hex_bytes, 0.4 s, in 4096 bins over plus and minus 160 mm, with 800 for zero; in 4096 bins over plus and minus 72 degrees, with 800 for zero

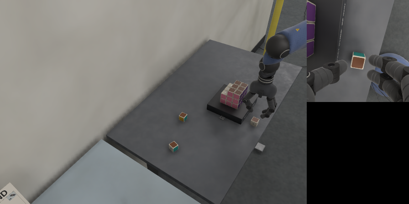R 417 930 859, 0 100 -4, 86 -2 -51, 36, tips 0 -30 176, 15 28 178, -15 28 178. Base. Camera 1013, -6 70 72, 100 8 0

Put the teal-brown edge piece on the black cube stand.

80C8168767FB7F179CC32800800800800800800800800800800800800
